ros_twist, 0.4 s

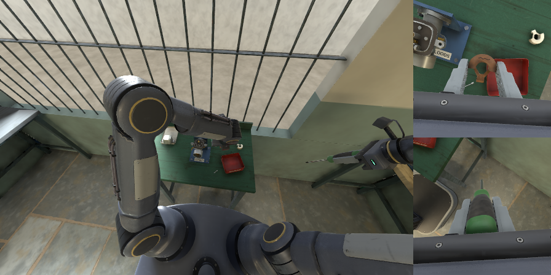R 368 -434 1093, 33 27 -91, 64 -76 0, 29. L 455 2 966, 39 11 -91, 26 -96 -1, 39. Base. Head 9 52. Camera 46 10 1534, 61 10 -79, 15 -99 0

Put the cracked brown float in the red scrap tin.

right_twist: {linear: {x: 0.000, y: -0.001, z: -0.001}, angular: {x: 0.02, y: 0.01, z: 0.00}}
right_gripper: {position: 0.019}
left_twist: {linear: {x: -0.014, y: -0.144, z: -0.153}, angular: {x: 0.00, y: -0.03, z: 0.18}}
left_gripper: {position: 0.038}
cmd_vel: {linear: {x: 0.000, y: 0.000}, angular: {z: 0.000}}
head: {pan: 0.00, tilt: 0.00}
